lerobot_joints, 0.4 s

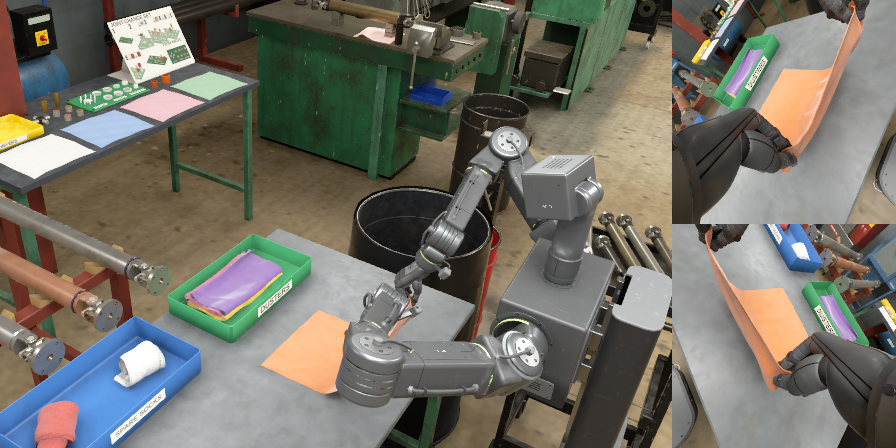R joints 126 35 -126 136 74 -52 79, 379 -73 972, -19 -9 -98, 88 43 -21, 0, tips 13 36 104, 21 44 106, 3 41 105, -11 39 103, -23 40 92. L joints 123 56 -126 140 74 -58 61, 379 153 973, -19 9 -98, -88 43 21, 0, tips 13 -31 105, 17 -43 106, 2 -41 106, -11 -38 103, -23 -40 92. Torso joints 702. Base. Camera -75 1180 2010, 40 -75 -53, -86 -51 6
{"right_j1.pos": 125.9, "right_j2.pos": 34.8, "right_j3.pos": -126.3, "right_j4.pos": 136.0, "right_j5.pos": 74.0, "right_j6.pos": -52.0, "right_j7.pos": 78.7, "right_grip.pos": 0, "right_thumb_x.pos": 13.1, "right_thumb_y.pos": 36.4, "right_thumb_z.pos": 104.1, "right_index_x.pos": 20.8, "right_index_y.pos": 43.6, "right_index_z.pos": 106.0, "right_middle_x.pos": 3.0, "right_middle_y.pos": 40.7, "right_middle_z.pos": 105.1, "right_ring_x.pos": -10.7, "right_ring_y.pos": 38.5, "right_ring_z.pos": 102.6, "right_little_x.pos": -23.5, "right_little_y.pos": 39.8, "right_little_z.pos": 91.9, "left_j1.pos": 123.5, "left_j2.pos": 56.5, "left_j3.pos": -125.7, "left_j4.pos": 139.9, "left_j5.pos": 73.9, "left_j6.pos": -58.0, "left_j7.pos": 60.5, "left_grip.pos": 0, "left_thumb_x.pos": 13.0, "left_thumb_y.pos": -31.5, "left_thumb_z.pos": 105.5, "left_index_x.pos": 17.0, "left_index_y.pos": -43.5, "left_index_z.pos": 105.8, "left_middle_x.pos": 2.4, "left_middle_y.pos": -40.6, "left_middle_z.pos": 106.1, "left_ring_x.pos": -10.7, "left_ring_y.pos": -37.8, "left_ring_z.pos": 102.5, "left_little_x.pos": -23.5, "left_little_y.pos": -39.8, "left_little_z.pos": 91.9, "t1.pos": 702.3, "forward.pos": 0.0, "left.pos": 0.0, "turn_left.pos": 0.0}

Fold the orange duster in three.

{"right_j1.pos": 124.1, "right_j2.pos": 33.2, "right_j3.pos": -126.6, "right_j4.pos": 136.0, "right_j5.pos": 75.6, "right_j6.pos": -52.5, "right_j7.pos": 78.9, "right_grip.pos": 0, "right_thumb_x.pos": 14.7, "right_thumb_y.pos": 51.9, "right_thumb_z.pos": 97.5, "right_index_x.pos": 16.6, "right_index_y.pos": 30.7, "right_index_z.pos": 100.7, "right_middle_x.pos": 3.6, "right_middle_y.pos": 36.3, "right_middle_z.pos": 102.8, "right_ring_x.pos": -10.7, "right_ring_y.pos": 38.5, "right_ring_z.pos": 102.6, "right_little_x.pos": -23.3, "right_little_y.pos": 40.3, "right_little_z.pos": 91.9, "left_j1.pos": 121.2, "left_j2.pos": 55.4, "left_j3.pos": -125.7, "left_j4.pos": 140.2, "left_j5.pos": 74.7, "left_j6.pos": -59.2, "left_j7.pos": 60.7, "left_grip.pos": 0, "left_thumb_x.pos": 14.3, "left_thumb_y.pos": -52.1, "left_thumb_z.pos": 97.3, "left_index_x.pos": 16.4, "left_index_y.pos": -31.7, "left_index_z.pos": 101.2, "left_middle_x.pos": 3.8, "left_middle_y.pos": -33.5, "left_middle_z.pos": 102.7, "left_ring_x.pos": -10.7, "left_ring_y.pos": -37.7, "left_ring_z.pos": 102.5, "left_little_x.pos": -23.4, "left_little_y.pos": -39.7, "left_little_z.pos": 91.9, "t1.pos": 701.6, "forward.pos": 0.0, "left.pos": 0.0, "turn_left.pos": 0.0}
